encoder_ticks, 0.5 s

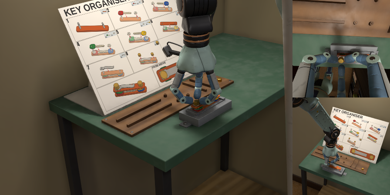R joints 27 31 108 6 34 86, 413 -221 48, 1 0 -100, -46 -89 0, 19, tips 0 -17 133, 16 8 133, -15 10 133. Torso joints 291. Base. Camera -171 484 495, 67 -61 -43, -70 -71 -6
2359,2406,3277,2112,2437,3025,19,0,-17,133,16,8,133,-15,10,133,291,0,0,2048

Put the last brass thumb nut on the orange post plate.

2418,2462,3123,2106,2539,2526,19,0,-18,133,15,8,133,-15,9,133,292,0,0,2048
